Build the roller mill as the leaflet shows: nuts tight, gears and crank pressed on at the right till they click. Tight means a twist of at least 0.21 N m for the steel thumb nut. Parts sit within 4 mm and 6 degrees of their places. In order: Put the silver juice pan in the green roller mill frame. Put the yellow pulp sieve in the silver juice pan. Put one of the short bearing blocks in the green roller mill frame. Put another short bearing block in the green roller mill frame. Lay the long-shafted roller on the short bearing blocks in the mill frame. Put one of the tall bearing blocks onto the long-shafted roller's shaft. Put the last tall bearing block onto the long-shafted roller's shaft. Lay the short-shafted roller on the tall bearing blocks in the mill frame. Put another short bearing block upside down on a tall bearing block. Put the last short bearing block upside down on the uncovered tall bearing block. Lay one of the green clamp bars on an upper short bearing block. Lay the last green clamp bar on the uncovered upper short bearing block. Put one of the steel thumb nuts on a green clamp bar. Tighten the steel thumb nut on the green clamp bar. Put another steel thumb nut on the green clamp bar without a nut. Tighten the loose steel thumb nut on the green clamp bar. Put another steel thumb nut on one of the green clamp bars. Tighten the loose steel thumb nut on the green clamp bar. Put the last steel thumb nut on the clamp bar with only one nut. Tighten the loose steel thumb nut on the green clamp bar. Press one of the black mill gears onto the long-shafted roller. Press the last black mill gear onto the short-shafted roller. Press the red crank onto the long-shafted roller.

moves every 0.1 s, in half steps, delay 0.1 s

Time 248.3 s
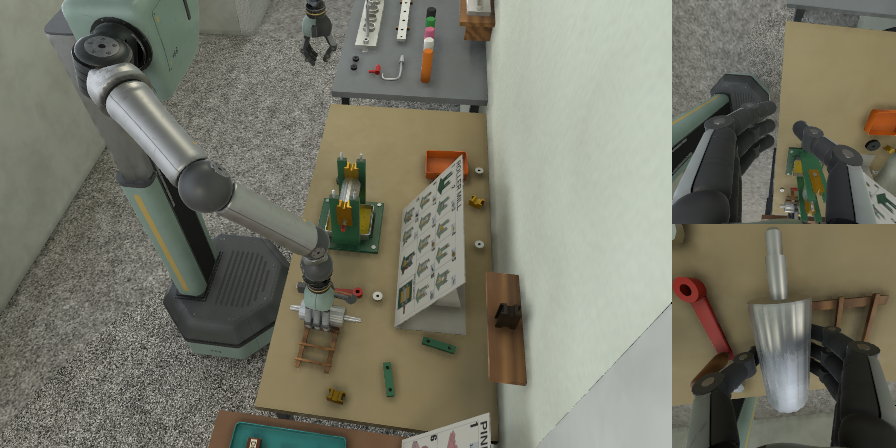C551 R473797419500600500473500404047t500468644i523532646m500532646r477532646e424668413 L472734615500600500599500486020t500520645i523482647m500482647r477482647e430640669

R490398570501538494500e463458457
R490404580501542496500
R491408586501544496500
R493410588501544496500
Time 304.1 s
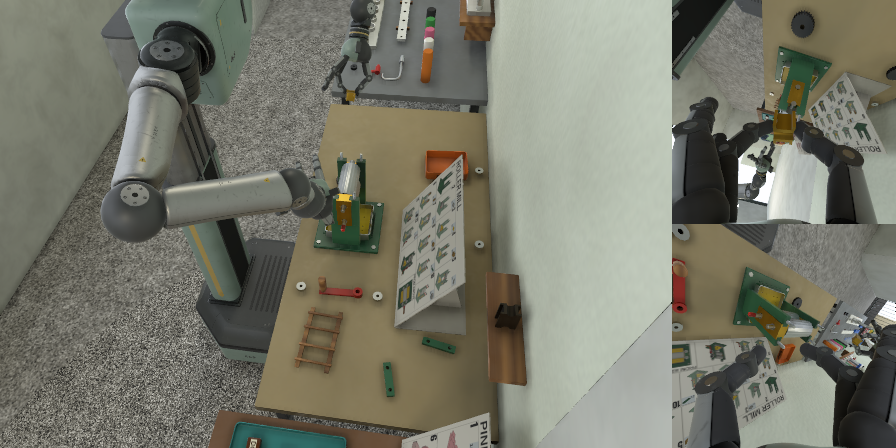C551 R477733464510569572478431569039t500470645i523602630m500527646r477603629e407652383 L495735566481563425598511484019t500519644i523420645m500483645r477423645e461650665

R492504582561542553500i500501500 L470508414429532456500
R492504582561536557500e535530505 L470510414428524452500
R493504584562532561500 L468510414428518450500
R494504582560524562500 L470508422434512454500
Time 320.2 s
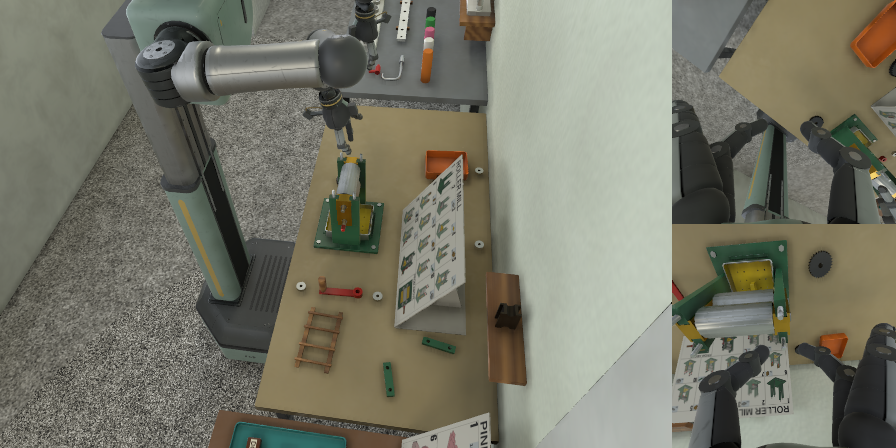C551 R494742521526596498515498599033t500474645i523598633m500525647r477599632e492638462 L508734607500600499551500414038t500529645i523400631m500473647r477397629e467639662

Ri500504496r500503497
hold
Ri500502498
Rt500493503m500507502
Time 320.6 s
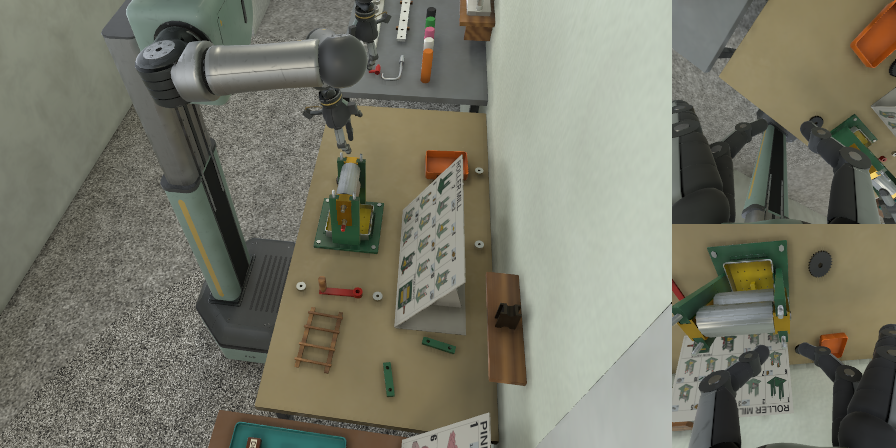C551 R494742521526596498515498599034t500474645i523602630m500525647r477602629e492637462 L508734607500600499551500414038t500529645i523400631m500473647r477397629e467639662

Rt500477505m500523504
Rt500461503m500539502
Rt500461499m500541498
Rt500469495m500528495
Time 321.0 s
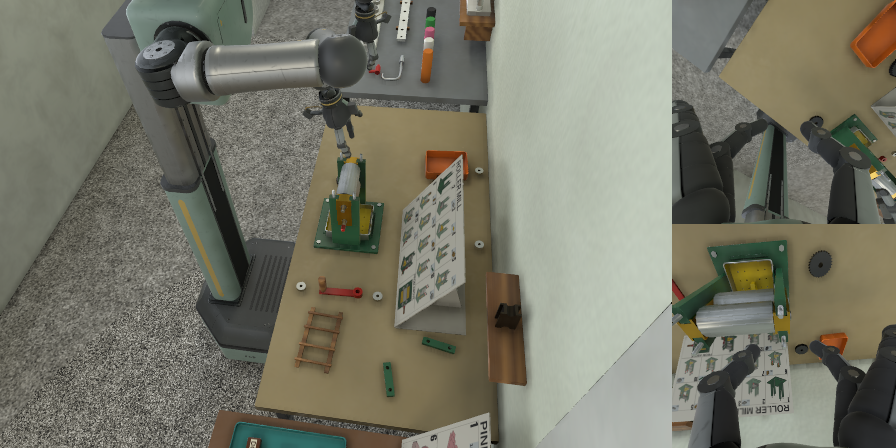C551 R494742521526596498515498599087t500448650i523603629m500553651r477602629e492637462 L508734607500600499551500414038t500529645i523400631m500473647r477397629e467639662

Rt500482495
Rt500490496m500505498
hold
R499500494500502500500t500499499m500498500
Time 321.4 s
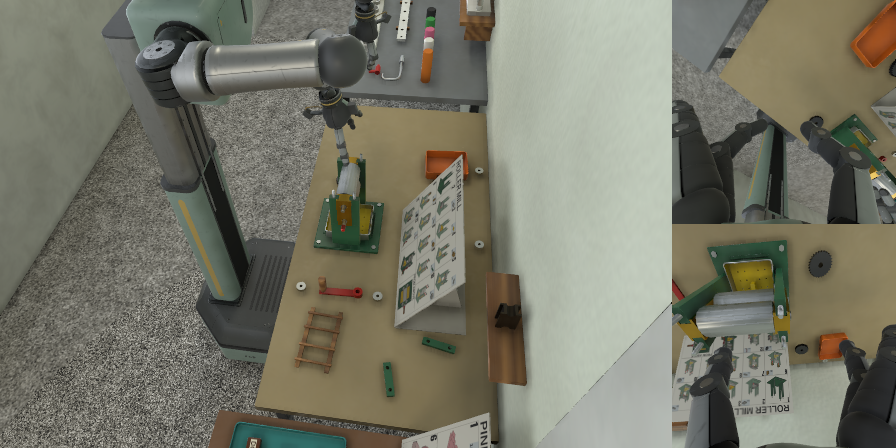C551 R494742521526596498515498599126t500426646i523603629m500573647r477602629e492637462 L508734607500600499551500414038t500529645i523400631m500473647r477397629e467639662

R502496475502508502500t500504500m500494500
R505492451505514503500t500508500m500491500
R508490422507520503500t500510500m500490500
R511488399507524505500t500510500m500490500
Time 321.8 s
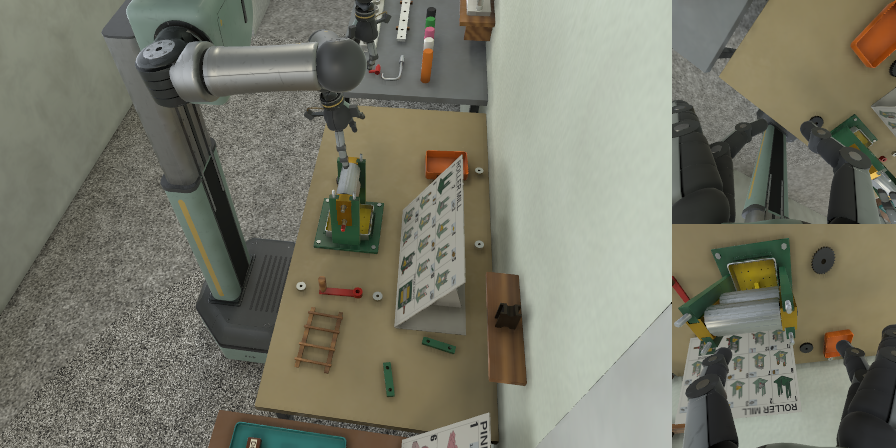C551 R495741514525597498522496597117t500431646i523603629m500566647r477602629e490636450 L508734607500600499551500414038t500529645i523400631m500473647r477397629e467639662

R511486389507528505500t500509500m500490500e457486379
R513484385507530505500t500507500m500489500e445484381
R514484382507532505500t500506499m500489499e433488383
R514488382507532507500t500506499m500489499e424492388
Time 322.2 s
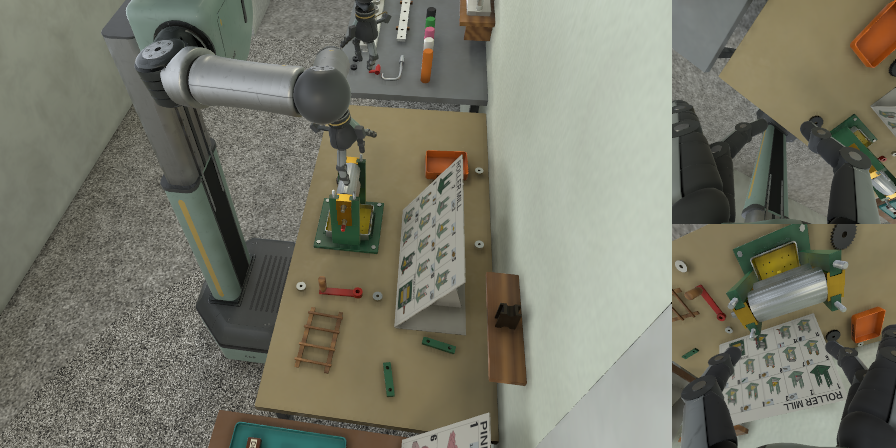C551 R499737490521598499543492590095t500441646i523603629m500553647r477602629e478634423 L508734607500600499551500414038t500529645i523400631m500473647r477397629e467639662

R515492384505532507500t500507499m500489495e422498401
R515496384505532505500t500508500m500489491e422502417
R514504382505532505500t500509500m500489487e422508425
R516510382505530505500t500509497m500490488e428510440
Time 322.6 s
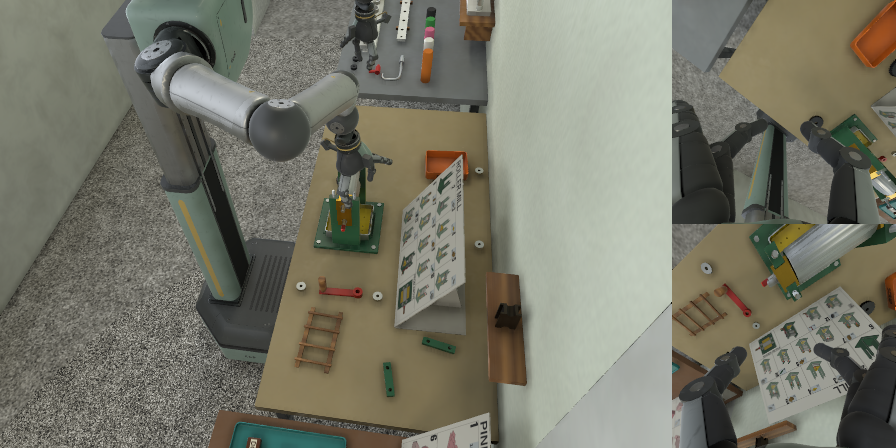C551 R502736464516599499564490576072t500448645i523603629m500538640r477602629e460634403 L508734607500600499551500414038t500529645i523400631m500473647r477397629e467639662

R515518384503530508500t500509494m500490493
R515524386503532506500t500509491m500490497
R513530387503532506500t500509488m500497499
R513536387503532506500t500510489m500496500
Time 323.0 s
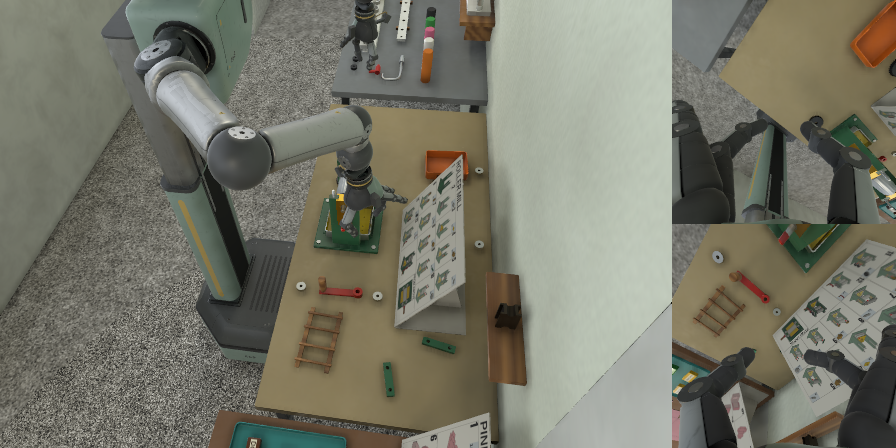C551 R505740439511599499580492559048t500460639i523603629m500526631r477602629e447638394 L508734607500600499551500414038t500529645i523400631m500473647r477397629e467639662

R513540391503532506500t500510492e478516487
R514544393503532506500t500508496e489514494
R514546393501532504500t500507499e498520498
R512554395501532504500t500495504m500498499e506524501
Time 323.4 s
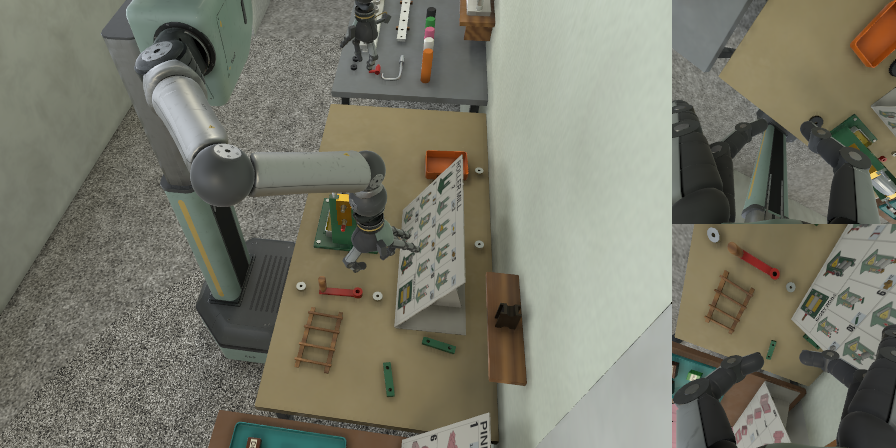C551 R509749415506600500593494537035t500471628i523603629m500524631r477602629e444642392 L508734607500600499550500414038t500529645i523400631m500473647r477397629e467640662

R512564405501530504500t500503501m500499500
R511574415499530506500
R508588434499528506500
R507594454498524502500
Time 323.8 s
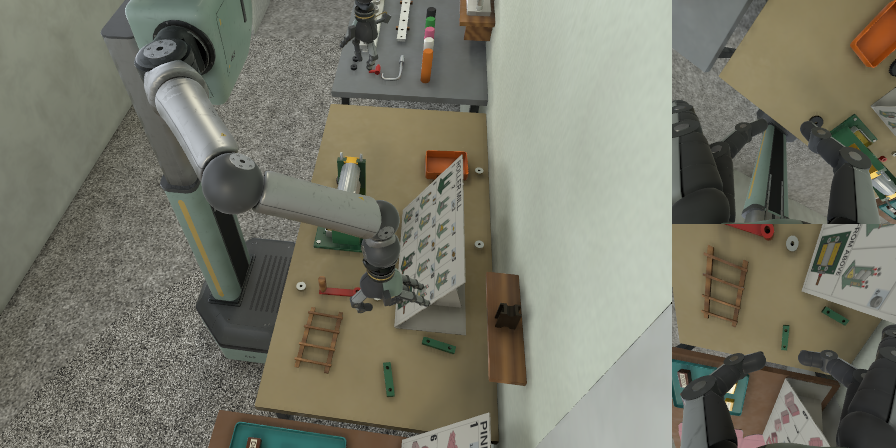C551 R511763394501600500599499515032t500473630i523603629m500523631r477602629e451651396 L508734607500600500551500414038t500529645i523400631m500473647r477397629e467639662

R503588477498516500500
R499576494
R498560500500500498500
R498550500
